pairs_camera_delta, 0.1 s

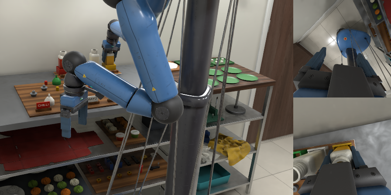R -223 -225 2108, -22 74 63, 89 -11 45, 52. L -240 99 1198, -7 92 38, 34 -33 88, 94. Base. Camera 673, 7 -92 -38

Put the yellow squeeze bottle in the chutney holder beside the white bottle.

R: position x=+0 y=+1 z=+0 rotation rx=-0.1 ry=+0.2 rz=+0.1 grip=-4 | L: position x=+0 y=+0 z=+0 | base forward=+0 left=+0 turn_left=+0.0
